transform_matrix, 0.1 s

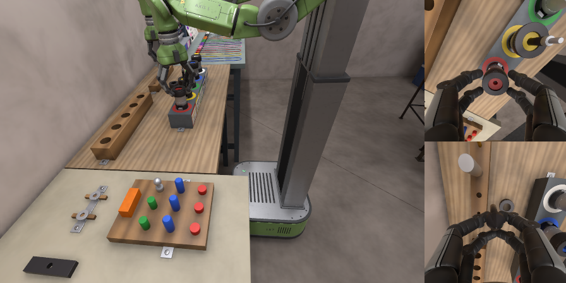R 550 -134 997, 1 0 -100, -99 -11 -1, 9, tips 18 -14 146, 18 12 147, -18 7 144, -18 -3 143. L 397 170 997, 0 0 -100, -83 -56 0, 43, tips 18 30 146, 18 -29 146, -18 -30 146, -18 30 146. Base. Camera 191 822 1304, 12 -76 -64, -99 -10 -7
right matrix: 0.113 -0.994 0.006 0.550 -0.994 -0.113 0.002 -0.134 -0.002 -0.006 -1.000 0.997; gripper: 0.009; thumb: 0.018 -0.014 0.146; index: 0.018 0.012 0.147; middle: -0.018 0.007 0.144; ring: -0.018 -0.003 0.143
left matrix: 0.564 -0.826 -0.002 0.397 -0.826 -0.564 -0.001 0.170 0.000 0.002 -1.000 0.997; gripper: 0.043; thumb: 0.018 0.030 0.146; index: 0.018 -0.029 0.146; middle: -0.018 -0.030 0.146; ring: -0.018 0.030 0.146
base: 0.000 0.000 0.000

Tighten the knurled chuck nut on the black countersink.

right matrix: 0.224 -0.974 0.005 0.501 -0.974 -0.224 0.003 -0.117 -0.002 -0.006 -1.000 1.023; gripper: 0.000; thumb: 0.018 0.001 0.139; index: 0.018 -0.013 0.135; middle: -0.018 -0.009 0.136; ring: -0.018 0.012 0.136
left matrix: 0.894 -0.449 -0.001 0.395 -0.449 -0.894 -0.002 0.170 0.000 0.003 -1.000 0.998; index: 0.018 -0.030 0.146
